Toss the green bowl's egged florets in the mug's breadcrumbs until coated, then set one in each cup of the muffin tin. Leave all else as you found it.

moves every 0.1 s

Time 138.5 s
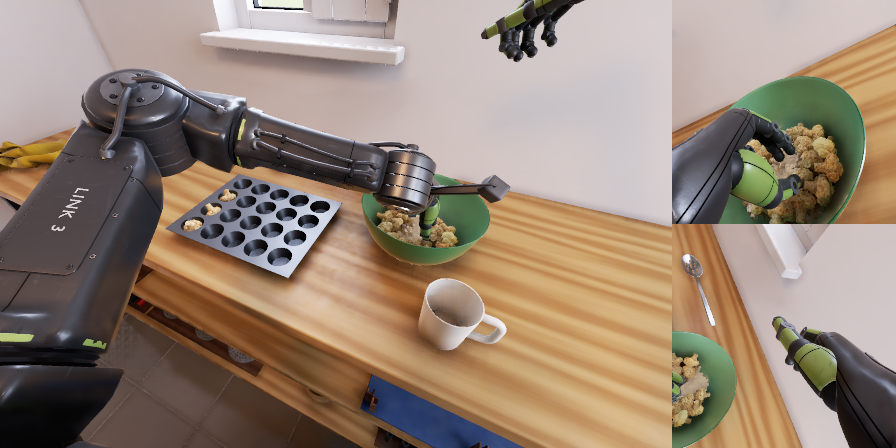C542 R573524366500600500475500597000t564596580i523581605m505584611r487578605l468569591e591513279 L547587348525597506470514406023t516472624i524435626m506434625r490460566l478461559e451529324 E515542

hold
hold
L498499500
L497499500
hold
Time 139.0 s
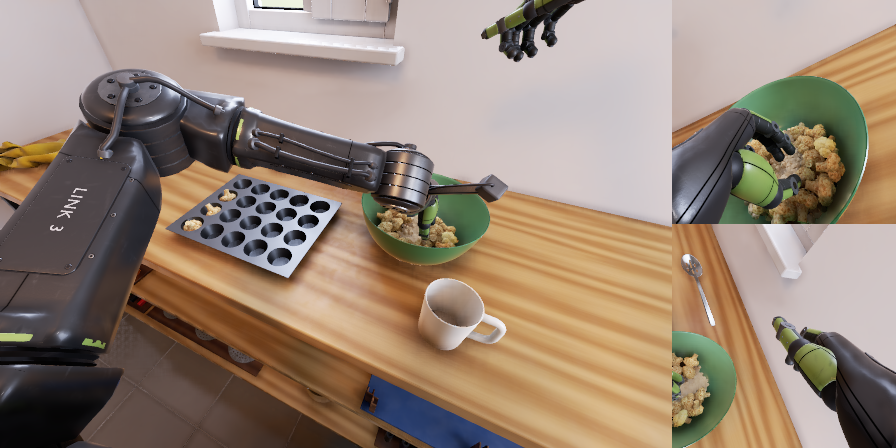C542 R573524366500600500475500597000t564596580i523581605m505584611r487578605l468569591e591513279 L546587348525597506470514406023t516472624i524435626m506434625r490460566l478461559e451529324 E515542

hold
hold
hold
hold
L509507499
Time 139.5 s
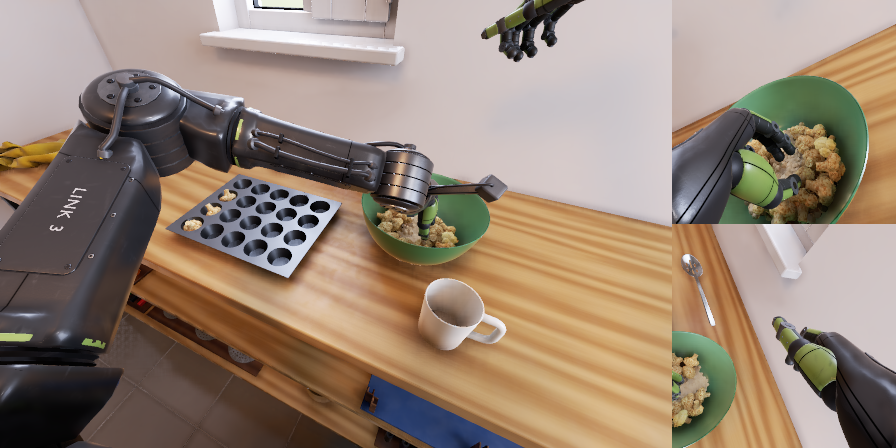C542 R573524366500600500475500597000t564596580i523581605m505584611r487578605l468569591e591513279 L546587349525597506470514406023t516472624i524435626m506434625r490460566l478461559e451529324 E515542

L517515500500501499500
L514519500e516510502
L507517500t499496500i500506500m500505500
L503511499501500500500
L500508499t499502501i500507500m500505500
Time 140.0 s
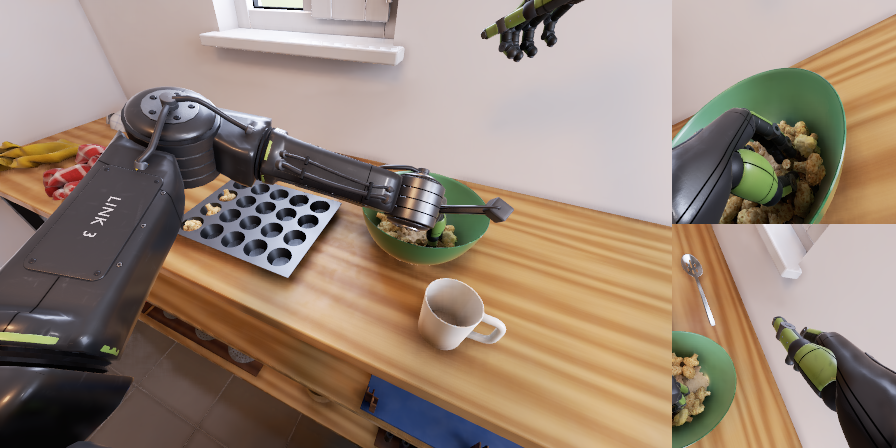C542 R573524366500600500475500597000t564596580i523581605m505584611r487578605l468569591e591513279 L552596349525597506469514406014t515467624i524439626m506438626r490460566l478461559e457534325 E515542

L500504499i500507500m500505500
L500502499i500507500m501500500
Li499507499
L499500498t500499500i499502499m500502499l501500500
Lt500494498i499503498m499505498r500500498l501500498
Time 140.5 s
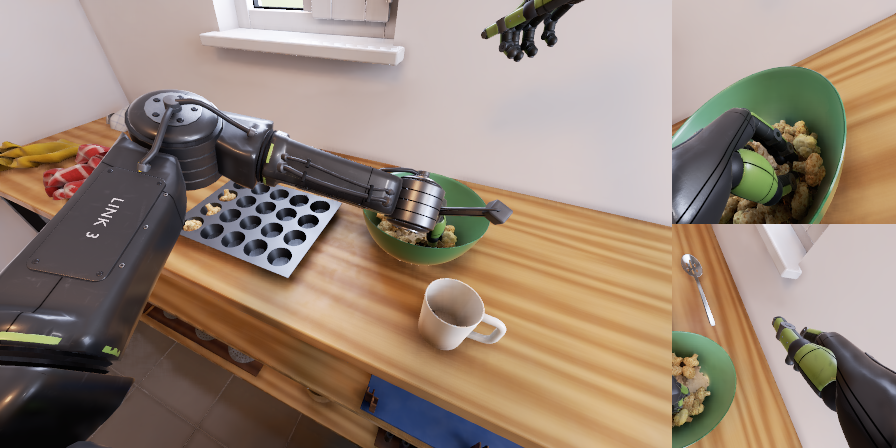C542 R573524366500600500475500597000t564596580i523581605m505584611r487578605l468569591e591513279 L552597349525597506469514406009t515467624i524446626m507440625r490460566l479461559e457534326 E515542

L499501498t501492498i499503498r500500497
Lt501491498i499505498m500505499l501500497
L499499499m500505498r500500497
L499496499t500492498m500506498r500500497l501499497
L500493499i499505498
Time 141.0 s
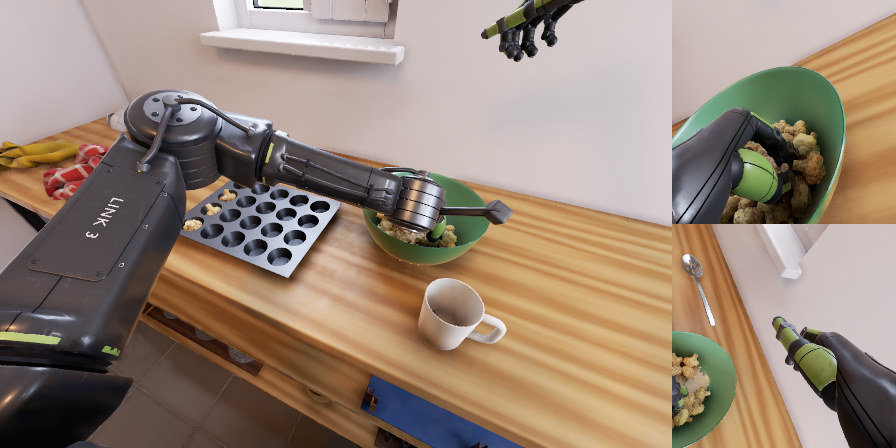C542 R573524366500600500475500597000t564596580i523581605m505584611r487578605l468569591e591513279 L552596349525597506469514406006t516465624i524447625m506442625r490460562l479461556e457534326 E515542

L500486499t500491497m500507497r500500497l500500498
L499480499r500499497l500500498
L499476500
L499477500e498486496
L499485500i499504499r500499498l500499498e499490497
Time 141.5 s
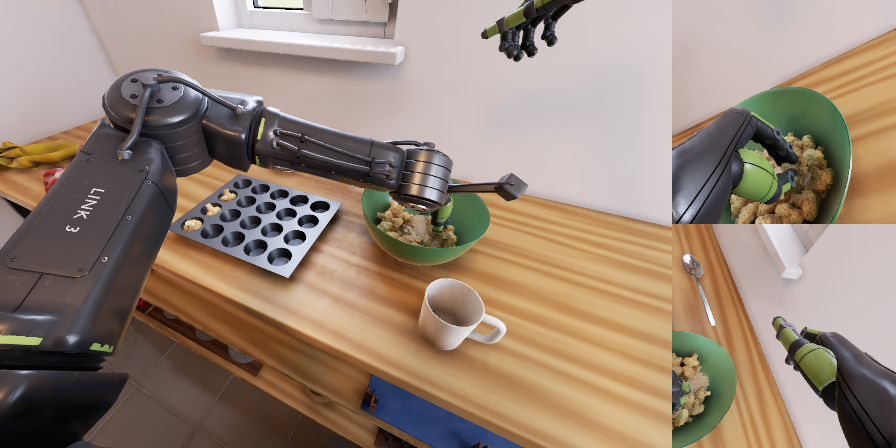C542 R573524366500600500475500597000t564596580i523581605m505584611r487578605l468569591e591513279 L552586349525596507469515406005t515465624i524448624m507442625r490459558l479460553e456529324 E515542

L499495499
hold
Lr500499499l500499499
hold
hold
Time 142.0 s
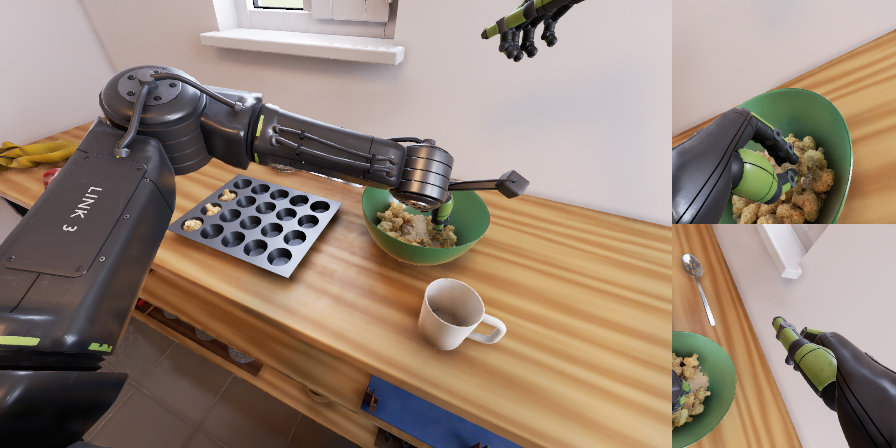C542 R573524366500600500475500597000t564596580i523581605m505584611r487578605l468569591e591513279 L552586349525597506469514406005t515465624i524448625m507442625r490458556l478459551e456528324 E515542

hold
hold
hold
hold
hold
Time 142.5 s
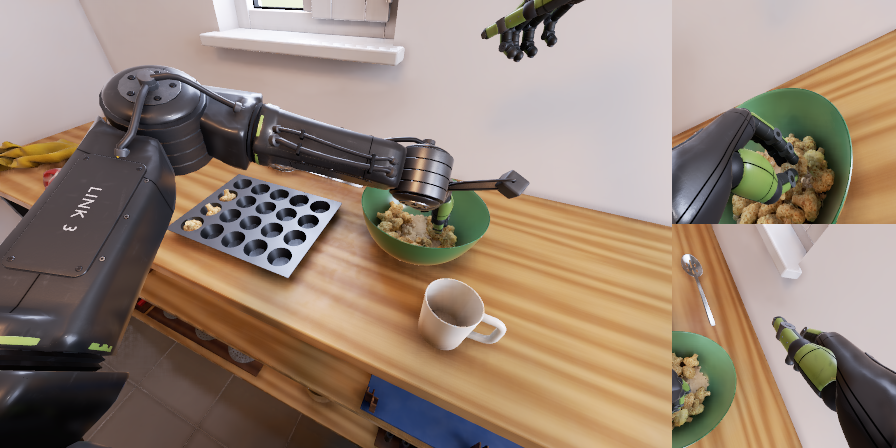C542 R573524366500600500475500597000t564596580i523581605m505584611r487578605l468569591e591513279 L552586349525597506469514406005t515465624i524448625m507442625r490458556l478458551e456528324 E515542

hold
hold
L496495501
L492491504500499500500i499502499m499508496r499499500
L483485508499499501500
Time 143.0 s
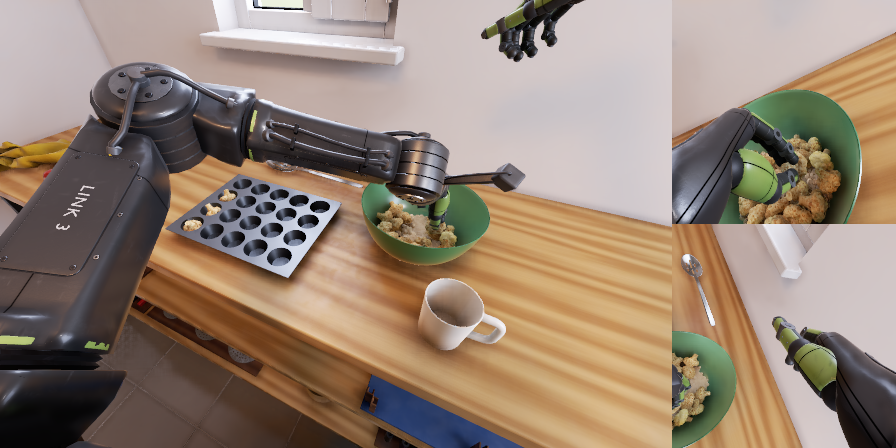C542 R573524366500600500475500597000t564596580i523581605m505584611r487578605l468569591e591513279 L550583350525597506470514406005t515465624i524448625m506442625r490458556l478458551e454527324 E515542

L474480511499500502500
L467475515500500502500
L462474518499500503500e468489494
L460475519499500503500e467490492
L459477520499500503500
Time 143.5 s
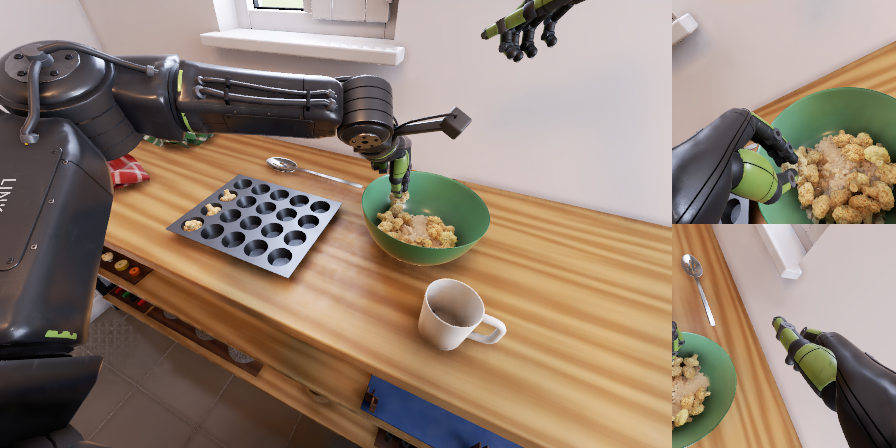C542 R573524366500600500475500597000t564596580i523581605m505584611r487578605l468569591e592513279 L530571360520598505469511406005t515465624i523448625m506442625r490457556l478458551e438522321 E515542

L458483520499500503500
L458488520500500503500
L457494521500499503500e472504493
L455498521499499503500e474506493
L455503521499500503500e473509492
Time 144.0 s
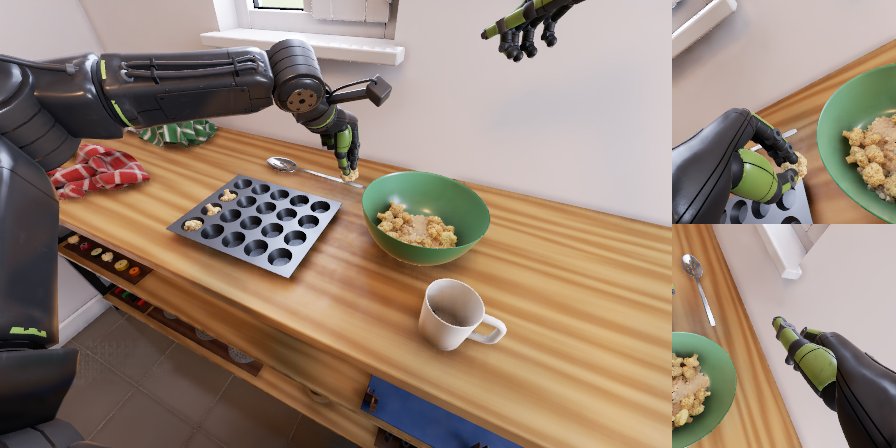C542 R573524366500600500475500597000t564596580i523581605m505584611r487578605l468569591e592513279 L509567371515599504469508405005t515465624i523448625m506442625r490457556l478458551e422524317 E515542

L455507521499500503500e476511493
L456509521499500503500e478512493
L455511521500500503500e480513494
L455512522500499503500e482512494
L455512521500499503500e484512494
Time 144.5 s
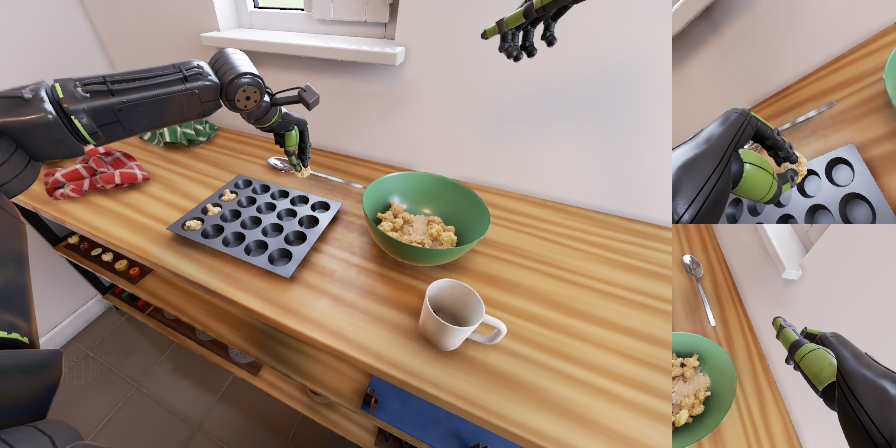C542 R573524366500600500475500597000t564596580i523581605m505584611r487578605l468569591e592513279 L481574384509600502469505405005t515465624i523448625m506442625r490457556l478458551e409531313 E515542

L456513520499500503500e487512495
L455512521499500503500e490510496
L456511521500500503500
L456512521500500503500
L456512521500499503500
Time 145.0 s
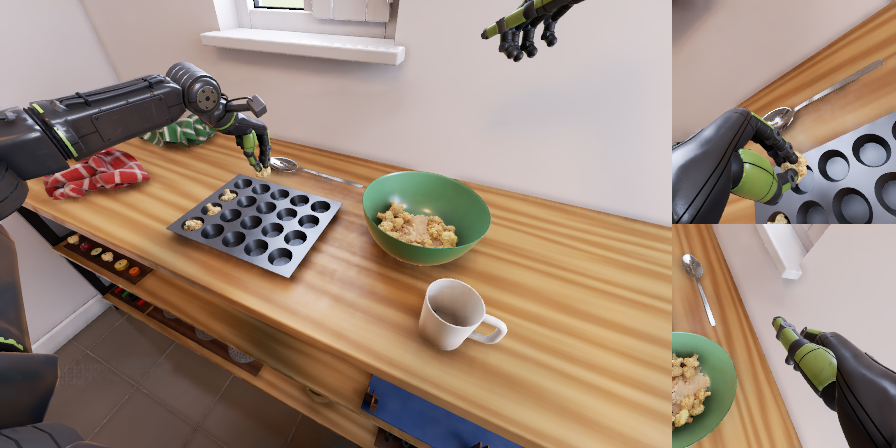C542 R573524366500600500475500597000t564596580i523581605m505584611r487578605l468569591e592513279 L458580396505600501469502405005t515465624i523448625m506442625r490457556l478458551e403537310 E515542

L458512520500499503500
L465513517500500503500
L473514513500500503500
L484511507e503504504
L493508502e502501503
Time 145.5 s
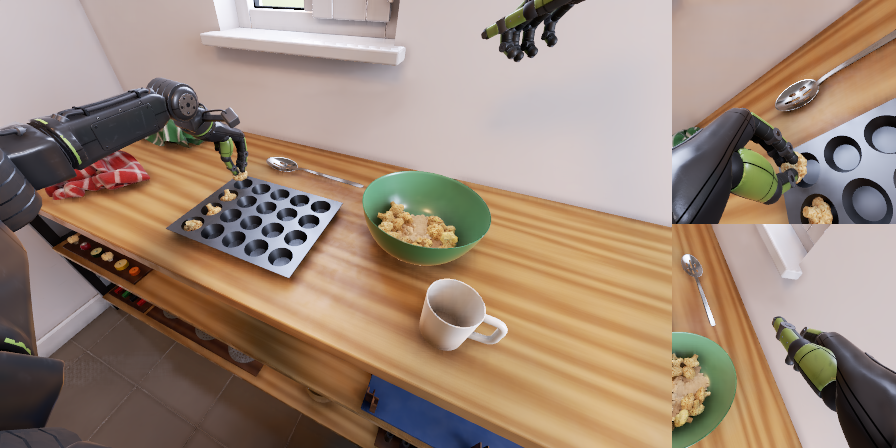C542 R573524366500600500475500597000t564596580i523581605m505584611r487578605l468569591e592513279 L440589404500600500470500405005t515465624i523448625m506442625r490457556l478458551e403542311 E515542

L498503500
hold
hold
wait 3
L503498498
Lt499492498i500502500m500509496
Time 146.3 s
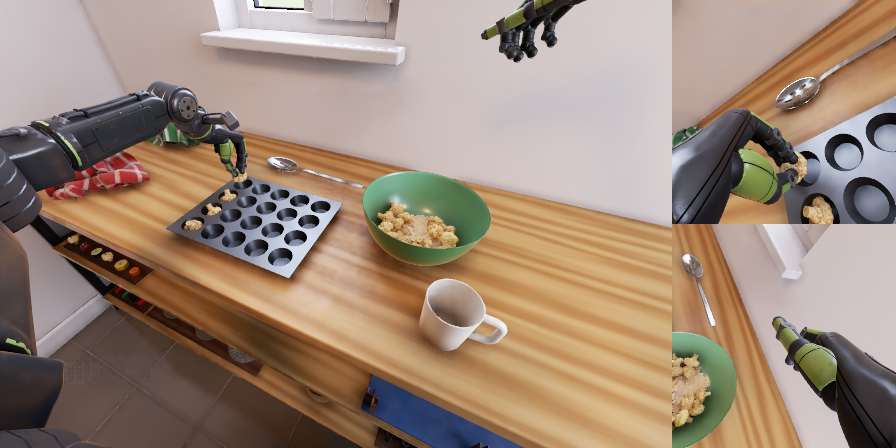C542 R573524366500600500475500597000t564596580i523581605m505584611r487578605l468569591e592513279 L440590405500600500470500405005t515465624i523448625m506442625r490457556l478458551e403542311 E515542

hold
hold
L502506498
L503513497500501500500
L502515497
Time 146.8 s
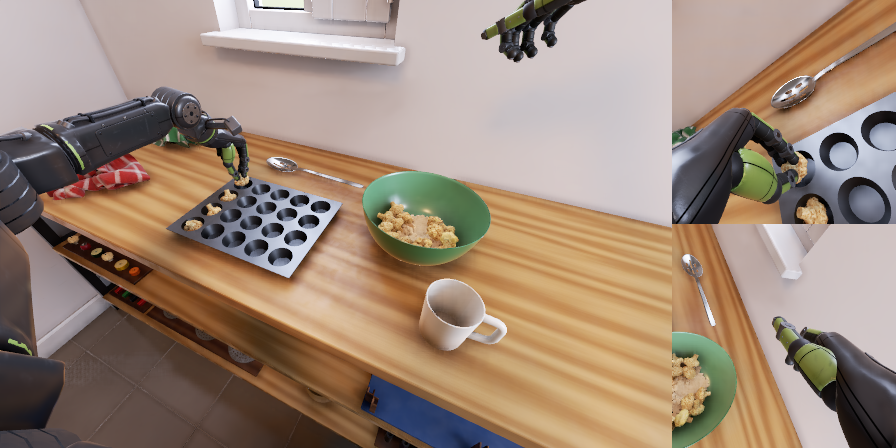C542 R573524366500600500475500597000t564596580i523581605m505584611r487578605l468569591e592513279 L441592404500600500469500405005t515465624i524448625m507442625r490457556l478458551e403543311 E515542

L501511498t500493498i500501500m499507497
L500507499t500498499i500501500m500502499
Lt500501500i500499500m500499500
Lt500504500i500497500m500497500
L501497498t500505500i500494500m500495500
